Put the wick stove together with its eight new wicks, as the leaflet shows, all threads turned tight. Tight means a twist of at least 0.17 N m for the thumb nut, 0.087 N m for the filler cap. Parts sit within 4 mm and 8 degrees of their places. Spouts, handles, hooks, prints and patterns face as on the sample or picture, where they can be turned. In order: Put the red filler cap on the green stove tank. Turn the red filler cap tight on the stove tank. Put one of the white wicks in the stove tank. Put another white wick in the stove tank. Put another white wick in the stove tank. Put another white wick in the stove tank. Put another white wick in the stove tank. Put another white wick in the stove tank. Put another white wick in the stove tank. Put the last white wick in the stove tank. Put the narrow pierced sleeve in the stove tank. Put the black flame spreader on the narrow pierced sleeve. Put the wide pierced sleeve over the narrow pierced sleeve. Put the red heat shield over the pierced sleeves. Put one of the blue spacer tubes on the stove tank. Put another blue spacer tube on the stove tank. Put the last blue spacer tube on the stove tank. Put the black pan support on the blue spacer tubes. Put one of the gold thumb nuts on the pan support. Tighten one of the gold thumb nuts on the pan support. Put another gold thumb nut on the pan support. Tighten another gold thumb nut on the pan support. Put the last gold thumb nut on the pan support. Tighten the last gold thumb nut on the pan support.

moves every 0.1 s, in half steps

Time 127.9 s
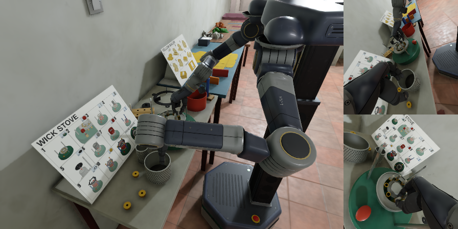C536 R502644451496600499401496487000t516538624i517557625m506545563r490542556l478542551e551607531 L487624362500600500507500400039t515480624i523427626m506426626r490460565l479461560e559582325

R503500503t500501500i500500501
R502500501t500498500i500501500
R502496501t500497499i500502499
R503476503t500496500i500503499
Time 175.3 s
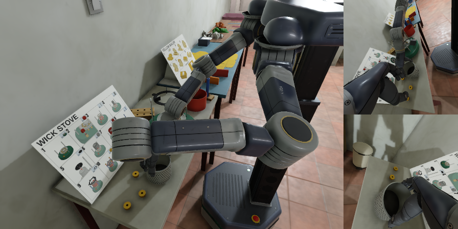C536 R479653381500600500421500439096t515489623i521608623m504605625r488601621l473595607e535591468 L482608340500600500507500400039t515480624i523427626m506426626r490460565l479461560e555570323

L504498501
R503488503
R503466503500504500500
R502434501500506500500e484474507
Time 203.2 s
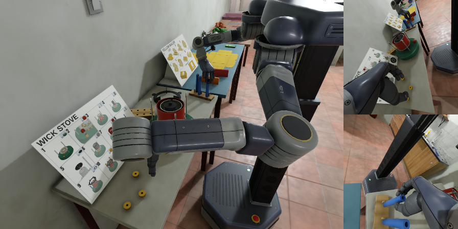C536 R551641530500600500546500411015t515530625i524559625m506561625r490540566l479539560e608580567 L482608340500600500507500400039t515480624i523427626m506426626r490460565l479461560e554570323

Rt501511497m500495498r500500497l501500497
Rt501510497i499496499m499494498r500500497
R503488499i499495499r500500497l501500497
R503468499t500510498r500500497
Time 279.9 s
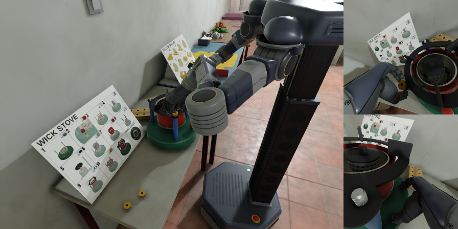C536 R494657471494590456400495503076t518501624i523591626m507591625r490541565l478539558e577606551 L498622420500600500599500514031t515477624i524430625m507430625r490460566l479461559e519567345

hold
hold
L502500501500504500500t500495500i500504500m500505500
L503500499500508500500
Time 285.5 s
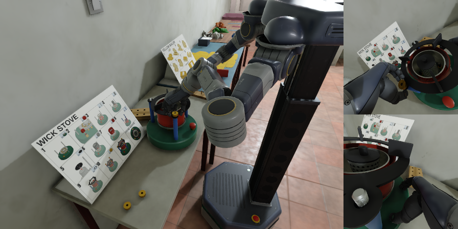C536 R494657471494590456400495503076t518501624i523591626m507591625r490541565l478539558e577605551 L498622420501600501599500488032t515477624i524430625m506430625r491460566l479461559e528569337

L500500500497442501500
hold
hold
hold
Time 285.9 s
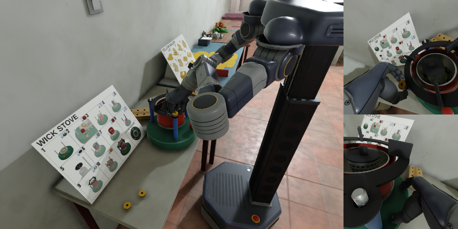C536 R494657471494590456400495503076t518501624i523591626m507591625r490541565l478539558e577606551 L498622420500600500599500513032t515477624i524430625m506430625r491460566l479461559e520571345

hold
hold
L500500500500504500500t500495500i500504500m500505500
L501500498500508500500
L501500498500508500500t500495500i500504500m500505500e506490490
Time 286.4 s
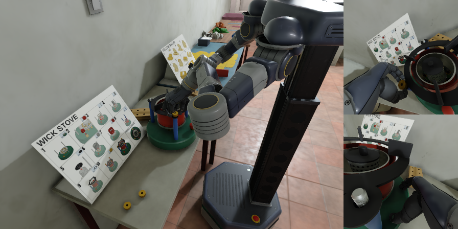C536 R494657471494590456400495503076t518501624i523591626m507591625r490541565l478539558e577606551 L498622420500600500599500510025t515474625i524433625m506433626r491460566l479461559e521570344

L501500498500508500500t499500500i500504500m500505500e506488491
L501500498500510500500t500498499i500499500m500501499
L500500500500516500500t500494499i500501500m500502499r500500499l500500499
L501500498500546500500t500491498i500502499r500500497l500500497
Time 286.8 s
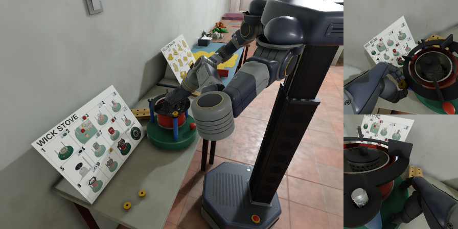C536 R494657471494590456400495503076t518501624i523591626m507591625r490541565l478539558e577605551 L498622420500600500600500501023t516473624i524434625m506436625r491460565l479461559e522568342

L501500498500580500500m500503499e575452429
L501500498500592500500r500500497l501500497
L501500498501588498500i499502500m500504499r500500497
L500500500503576499500l500499498e535416482
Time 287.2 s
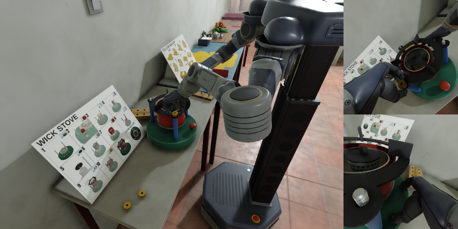C536 R494657471494590456400495503076t518501624i523591626m507592625r490541565l478539558e577606551 L498622420501600499581499441021t516471624i524435625m506435625r491460561l479461555e537556329

L500500500502562501500r499499497l500499498e513414499
L500500500502556501500
L498500499502554501500
L498500499500554500500i500503499r500499499l500499499e497518497
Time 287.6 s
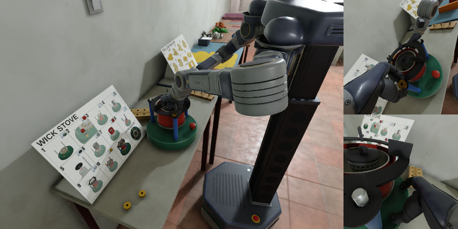C536 R494657471494590456400495503076t518501624i523591626m507592625r490541565l478539558e577606551 L498622420500600499547500412021t516471624i523435625m506436625r490460559l479460553e539544329

L500500500500556500500
L500500500502560501500
L500500500500570500500t498493499m500503499r500499499l500500499e475564509
L502500501498586499500e451548530
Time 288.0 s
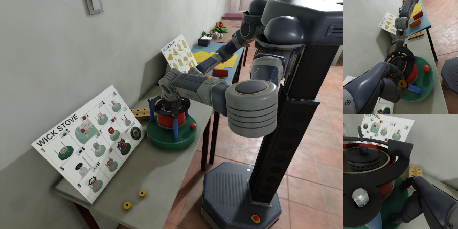C536 R494657471494590456400495503076t518501624i523591626m507592625r490541565l478539558e577605551 L498622420499600500510500401021t516471624i524435625m506436625r490459558l478459553e536556330

L502500501500598500500
L502500501501600498500e430530556
L502500501498600499500e427510566
L502500501498600499500e428498573
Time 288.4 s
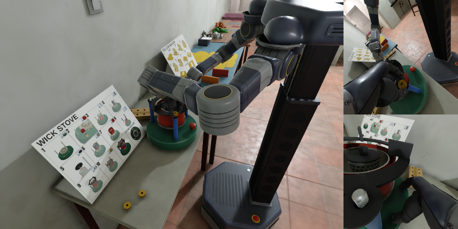C536 R494657471494590456400495503076t518500624i523591626m507591625r490541565l478539558e577605551 L498622420500600501442500419021t516471625i524435625m506436625r490458557l478459552e522562341

L502500501498600499500
L502500501498600499500e440494582
L502500501498574499500
L502500501498534499500
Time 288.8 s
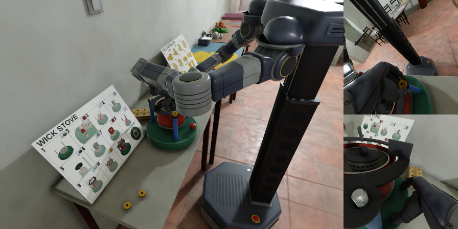C536 R494657471494590456400495503076t518500624i523591626m507591625r490541565l478539558e577605551 L498622420500600501402500483021t516471625i524435625m506436625r490458557l478459552e510560356

hold
hold
L503500499498496499500t499495499i500502500m500502499
L503500499498490499500t500499500i500501500m500501500
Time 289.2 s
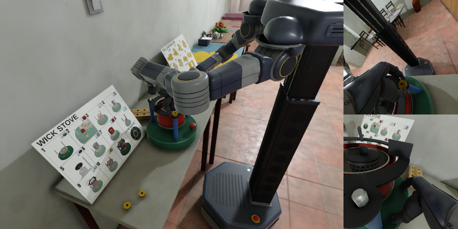C536 R494657471494590456400495503076t518500624i523591626m507591625r490541565l478539558e577605551 L498622420500600500401500485021t516472625i524435625m506436625r490458557l478459552e510561357

L503500499500486500500t500501500i500499500m500499500
L503500499500480500500t500502500i500497500m500498500e511498483
L503500499499450502500t500503500i500496500m500496500
L503502499499418502500t500504500i500495500m500495500e543504440
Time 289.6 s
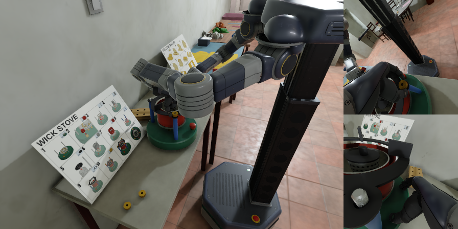C536 R494657471494589456400495503076t518500624i523591626m507591625r490541565l478539558e577605551 L498622420500600500407500463027t515475625i524433625m506433625r490458557l478459552e513561351

L501500498500404500500i500498500
L499498497500402500500r500500502l500500502e567502428
L499498497502402501500t500500499r500503504l501502505e568488437
L501500498502402501500r500501506
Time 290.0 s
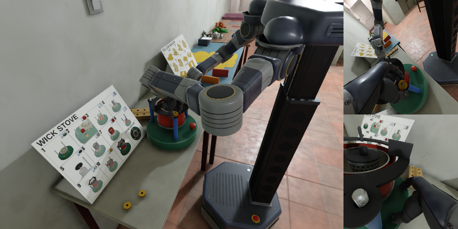C536 R494657471494590456400495503076t518501624i523591626m507591625r490541565l478539558e577605551 L498622420500600499449499414032t515477625i524430625m506430626r490458559l478459553e527560336

L503500499500402500500l500500503e564468452
L502500501500406500500i500499500r500499503l500500503e549444468
L500500500502422501500r500500502l500500502e529430488
L500500500502438501500r500500502
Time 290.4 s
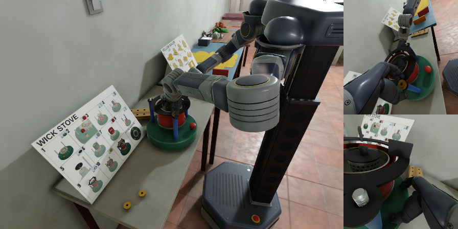C536 R494657471494590456400495503075t518501624i523591626m507592625r490541565l478539558e577605551 L498622420500600499524499403032t515477624i524430625m506430626r490459565l478461559e538549329

L500498500500446500500l500500501e499438513
L503500503501448498500r500500501e498478506
L504500501501448498500e503532493
L501500498500446500500e506570485
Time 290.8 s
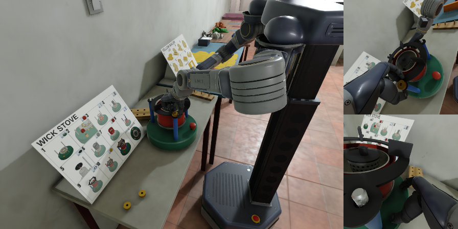C536 R494657471494590456400495503076t518501624i523591626m507591625r490541565l478539558e577605551 L499622420501600499560499420032t515477624i524430625m506430626r490459566l478461560e538545329

L498498499499444502500
L498500499499434502500
L497500501499418502500
L497498501500406500500e423564558
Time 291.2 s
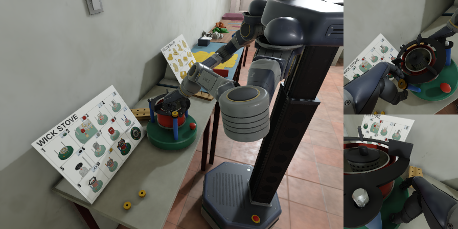C536 R494657471494590456400495503076t518501624i523591626m507592625r490541565l478539558e577606551 L498622420500600500592500461032t515477624i524430625m506430626r490459566l478461560e533561332

L498498499500402500500
L500500500499424502500
L502502501497464501500
hold
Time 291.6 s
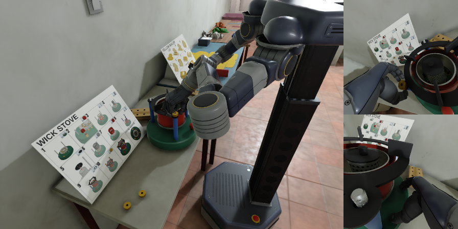C536 R494657471494589456400495503076t518500624i523591626m507591625r490541565l478539558e577606551 L498622420499600500599500513032t515477624i524430625m506430626r490459566l478461560e520570345

hold
L501500498
L500500500500502500500t500496500i500505500m500505500
L500500500500506500500
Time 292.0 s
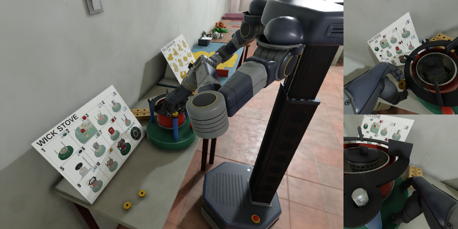C536 R494657471494590456400495503076t518501624i523591626m507591625r490541565l478539558e577605551 L498622420500600500599500513030t515476624i524431625m506431626r490459566l478461560e520570345

L501500498500508500500t500496500i500505500m500506500e506488490
L501500498500510500500t499496500i500505500m500505500
L501500498500510500500t499500500i500501500m500501500
L501500498500508500500t500496499i499502499m500502498r500500499l501500499
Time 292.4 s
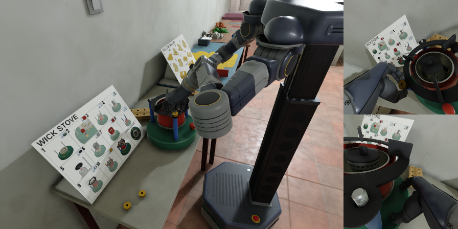C536 R494657471494590456400495503076t518501624i523591626m507591625r490541565l478539558e577605551 L498622420500600500600500506022t515473624i524436626m506436626r490459566l478461560e521568343

L500500500500528500500t500495498r500500497l501500497
L502500501501566498500t500493499i499504499m500504499e562466441
L503500499501588498500m500503500r500500497l500500497
Re510516491 L503500499500590500500r500500497e571432446
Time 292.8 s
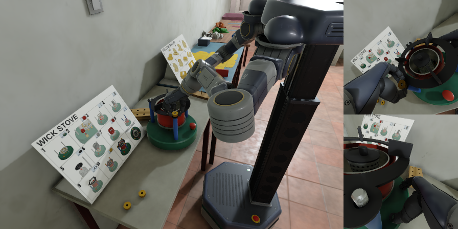C536 R494657471494590456400495503076t518501624i523591626m507591625r490541565l478539558e577605551 L498622420501600499593499464021t515472624i523436625m506436625r490459563l479461556e532561332

L503500499502584501500m500504499l500499498
L503500499503570499500r500500497l501499498e524414494
L502500501503556499500l500499498
L500500500500550500500
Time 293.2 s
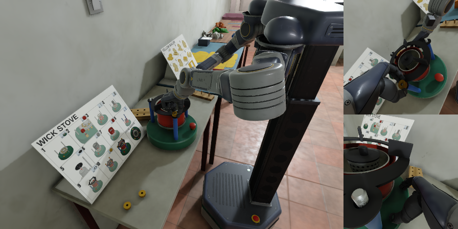C536 R494657471494590456400495503076t518500624i523591626m507591625r490541565l478539558e577606551 L498622420500600500561500420021t515472624i523436625m506436626r490459559l479460554e538544329

L501500498500552500500r499499498l500499499e496492505
L501500498500556500500
L500500500500556500500
L502500501502560501500e487560501
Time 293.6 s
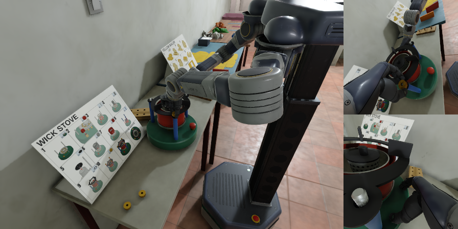C536 R494657471494590456400495503076t518501624i523591626m507591625r490541565l478539558e577606551 L498622420500600499524499403021t516472624i523436625m506437626r490459558l478459553e538549329

L501500498500574500500
L501500498500590500500
L502500501500598500500e437534546
L503500499500600500500
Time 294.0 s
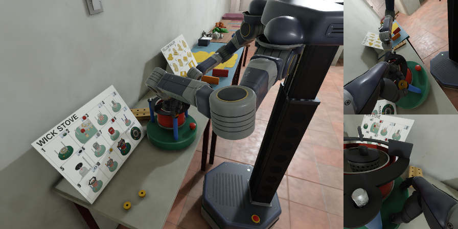C536 R494657471494590456400495503076t518501624i523591626m507591625r490541565l478539558e577606551 L498622420500600500461500408021t516472625i523436625m506437626r490459558l478459553e528560335

L503500499500600500500e428506568
L503500499498598499500
L501500498497598501500e437492578
L501500498500594500500
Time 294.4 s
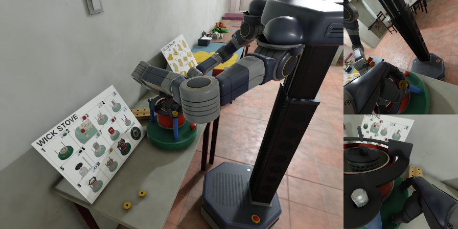C536 R494657471494590456400495503076t518500624i523591626m507591625r490541565l478539558e577606551 L498622420500600500408500461020t518472625i523435625m506438625r490459558l478459553e514561351

L501500496500560500500t496494498m500501499r500499499l500500499
L501500496500522500500
Lt493494498i500505499
hold
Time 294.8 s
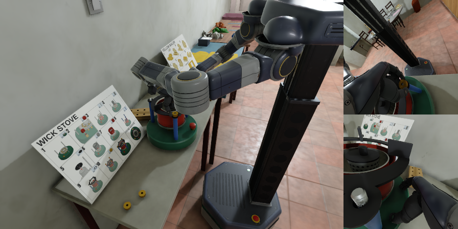C536 R494657471494589456400495503076t518501624i523591626m507591625r490541565l478539558e577606551 L498622420500600501401500487020t519471624i523435625m505438625r490458557l478459552e510561357

Lt495496499i500504499
L501498496498494499500t499498500i500501500m500501500
L501498496498490499500t501501500i499499500m500499500e506494491
L501500496500486500500t501502500i499497500m500498500
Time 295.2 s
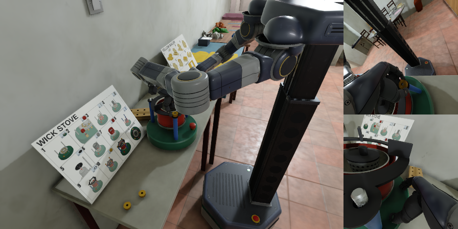C536 R494657471494589456400495503076t518501624i523591626m507591625r490541565l478539558e577605551 L498622420500600500401500483021t519472624i524434626m505438625r490458557l478459552e510560356

L501500496500482500500t500503500i500497500m500496500
L501500496499458502500t500504500i500496500m500496500e522504466
L501500498499430502500t500502500m500497500e536502447
L501500498502418501500t498501500m500496500r500500502l500501502
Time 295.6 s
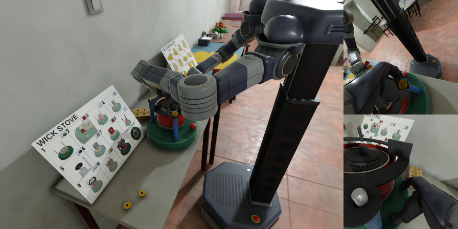C536 R494657471494590456400494503076t518501624i523591626m507591625r490541565l478539558e577605551 L498622420500600499412499452029t519476624i523430626m505433625r490458557l478459552e515561349

L501498498502416501500t497501500m501497500l501502503e555506438
L501498498500416500500t497501500r500502506l501502505e558496441
L502500501500416500500r500500504l501501504e557488447
L502500501502416501500t499500500r500499504l500500503
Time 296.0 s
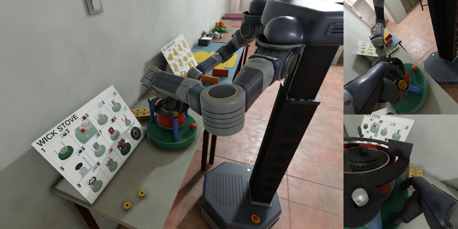C536 R494657471494590456400495503076t518501624i523591626m507591625r490541565l478539558e577606551 L498622420500600499459499409032t516476624i523430626m506430625r490459562l479461557e527560336

L500500500502420501500t499500500r500500502e556474457
L500498500502448501500r500500502l500500502
L502498501r500501501
Lr500501501
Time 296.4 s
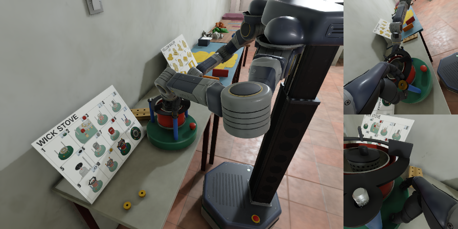C536 R494657471494590456400495503076t518501624i523591626m507592625r490541565l478539558e577606551 L498622420500600500497500400032t515477624i523430626m506430625r490459565l478461559e535556330

L500500500501500498500r500501501
hold
L500500500t500496500i501504500m500503500
L498500499499504502500t500490500i501506500m500510500
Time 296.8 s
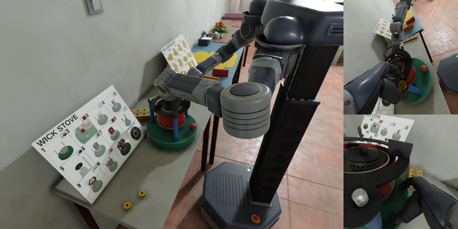C536 R494657471494590456400495503076t518501624i523591626m507591625r490541565l478539558e577606551 L498622420500600500497500400030t515476624i523431626m506431625r490460566l478461559e535556330

L498500499499508502500t500495500i500506500m500505500
L500500500500508500500t499501500i500507500m500505500
L500500500500508500500t500493498i499504499m500503499
L500500500500510500500t501478493i498509497m500509496r500500498l501500498
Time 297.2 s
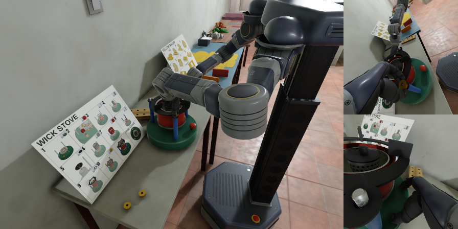C536 R494657471494590456400495503076t518501624i523591626m507591625r490541565l478539558e577606551 L498622420500600500492500400022t516473625i524436626m506437626r490460566l478461559e534557331

L500500500500510500500t502471490i498511496m500511495r500500497
L500500500500508500500t502473490i498512495r500500497l501499497
L502500501500512500500t502473490i498514495m499512495r500500497e491500505
L502500501500534500500t502473490r500500497l501500498
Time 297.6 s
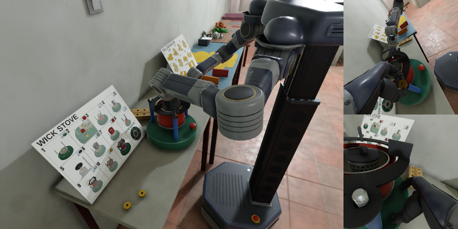C536 R494657471494590456400495503076t518501624i523591626m507591625r490541565l478539558e577605551 L498622420500600500483500401018t516470624i523436625m506438625r490460562l479460556e533558332

L502500501500560500500t502471488i498516495m499513494r500500497l500500498e457512532
L502500501500572500500t501468487i498518494m500514494r500500497l500500498
L504500501498574499500t499466485i498520493m500513494l500500498
L504500500498574499500t497467485m500512494r500499497l500499498e447502552
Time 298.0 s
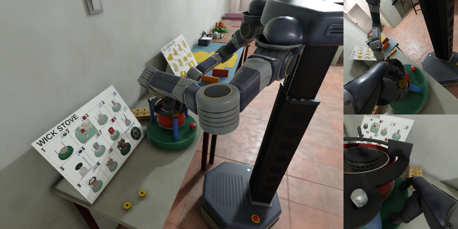C536 R494657471494590456400495503076t518500624i523591626m507591625r490541565l478539558e577606551 L497622420500600500444500417017t521469624i524435626m506441624r490460559l479460554e522562340

L505500498500572500500t494469486i497519493m500509495l500499498
L505500498500548500500t491472488i497518494m501508496
L505498498t489474490i497517494m501507497r500499499l500499499
Lt488474490m501506497
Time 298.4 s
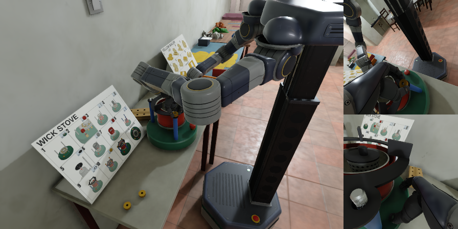C536 R494657471494589456400495503076t518500624i523591626m507591625r490541565l478539558e577606551 L497622421500600501415500447015t524469624i524435626m506442624r490459557l478459552e516562348

Lt487476490i497516494m500505497r499498499
Lt492481493i498512496m500504498
Lt495493498i500505499m500501499r500501500
Lt500501500i501500500m501499500
Lt500502500i500498500m501498500
L504500495t499503500i500497500m500496500
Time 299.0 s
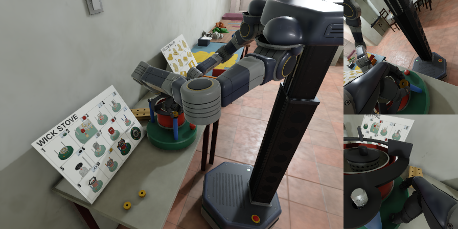C536 R494657471494590456400495503076t518500624i523591626m507591625r490541565l478539558e577606551 L497622421500600501415500447018t526471624i524434626m505442624r490459556l478458551e516562348

L504500495t498503500i500496500m500495500
L504500495498500499500t494508500i500493500m501486501r500501504l500500502
Lt493506501i500496500m501485502r500501503l501502505
Lt493504500m501490501r500501506l500501503
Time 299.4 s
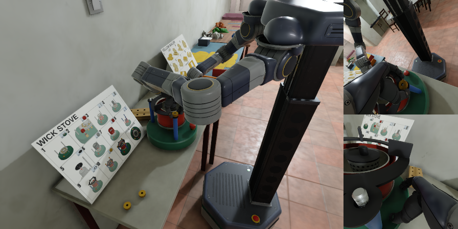C536 R494657471494590456400494503075t518501624i523591626m507592625r490541565l478539558e577606551 L498622420500600500415500448035t520478624i524427626m506429625r490460559l478459554e516562348

Lm500498500r500500505l501502505
Lt497500500r500501503
Lm500502500r500500502
L501496498r500500502l500500502
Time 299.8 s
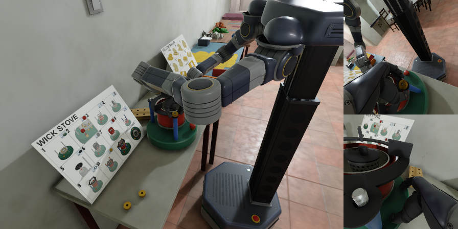C536 R494657471494590456400495503076t518501624i523591626m507592625r490541565l478539558e577606551 L498622420500600500415500448037t516479624i524427626m506427625r490460564l479461558e516562348

L501484498
L502470501e501482498
L502466501e497476501
L501470498r500500501
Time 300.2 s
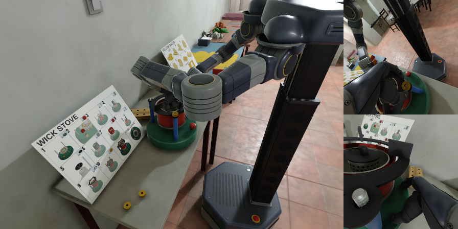C536 R494657471494590456400495503076t518501624i523591626m507591625r490541565l478539558e577606551 L498618420500600500415500448036t515479624i524427626m506428625r490460565l479461560e516558348

L501482498
L500492500
hold
hold
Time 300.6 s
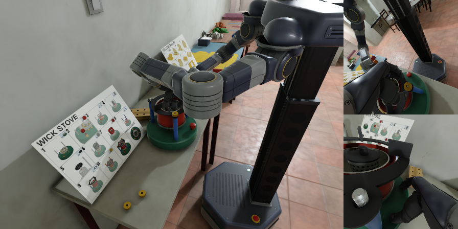C536 R494657471494590456400495503076t518501624i523591626m507592625r490541565l478539558e577606551 L498614420500600500415500447036t515479624i524427626m506428625r490460566l479461560e516557348

L501508498500486500500
L501514498500470500500
L503516499500464500500e524504473
L501518498502464501500
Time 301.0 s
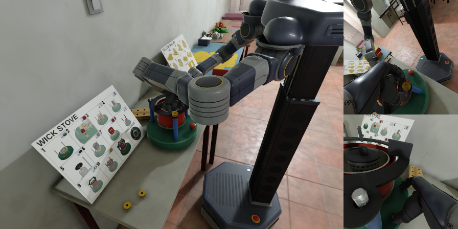C536 R494657471494590456400495503076t518501624i523591626m507592625r490541565l478539558e577606551 L498617420500600500428500430036t515479624i524427626m506428625r490460566l479461560e519558344

L501518498502464501500
L503518499500466500500
L503518499500470500500
L501518498500476500500e517504485
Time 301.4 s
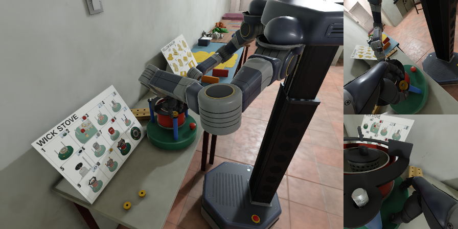C536 R494657471494590456400495503076t518501624i523591626m507592625r490541565l478539558e577606551 L498622420500600500448500415036t515479624i524427626m506428625r490460566l479461560e525561338

L500510500500486500500e507498494
L500502500
hold
hold
L500500500500504500500t500491500i500510499m500508500
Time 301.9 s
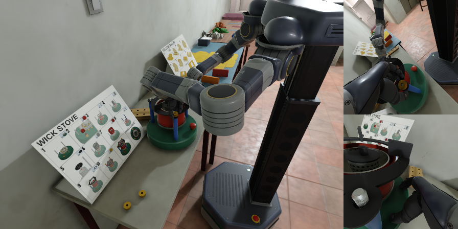C536 R494657471494590456400495503076t518501624i523591626m507592625r490541565l478539558e577606551 L498622420500600500451500413036t515479624i524427626m506428625r490460566l479461560e526561337

L500500500500508500500t500488500i500513499m500511500
L499500502500510500500t500497500i499502500m500502500
L500500500500510500500t500491498i499503499m500502499r500499499l500500499
L500500500500510500500t502478492i498510496m500507496r500500497l500500497
